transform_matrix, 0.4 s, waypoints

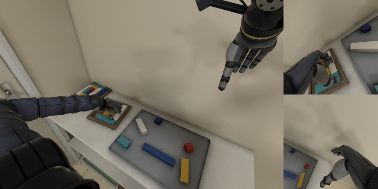R 506 54 1302, 0 0 -100, 100 0 0, 96, tips 15 -12 123, 21 106 124, 4 106 125, -13 107 122, -28 104 102. L 458 508 880, 2 1 -100, -98 -21 -2, 47, tips 15 -16 125, 24 -77 126, 6 -78 126, -10 -40 66, -22 -39 60. Base. Camera 118 51 1492, 62 47 -63, 60 -80 0
right matrix: 0.000 1.000 -0.001 0.506 1.000 0.000 0.000 0.054 0.000 -0.001 -1.000 1.302; gripper: 0.096; thumb: 0.015 -0.012 0.123; index: 0.021 0.106 0.124; middle: 0.004 0.106 0.125; ring: -0.013 0.107 0.122; little: -0.028 0.104 0.102
left matrix: 0.214 -0.977 0.019 0.458 -0.977 -0.214 0.010 0.508 -0.005 -0.021 -1.000 0.880; gripper: 0.047; thumb: 0.015 -0.016 0.125; index: 0.024 -0.077 0.126; middle: 0.006 -0.078 0.126; ring: -0.010 -0.040 0.066; little: -0.022 -0.039 0.060
base: 0.000 0.000 0.000

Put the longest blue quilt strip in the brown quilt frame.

right matrix: 0.000 1.000 -0.001 0.506 1.000 0.000 0.000 0.055 0.000 -0.001 -1.000 1.302
left matrix: 0.164 -0.986 0.013 0.449 -0.986 -0.164 0.005 0.364 -0.003 -0.013 -1.000 0.880; little: -0.021 -0.039 0.060
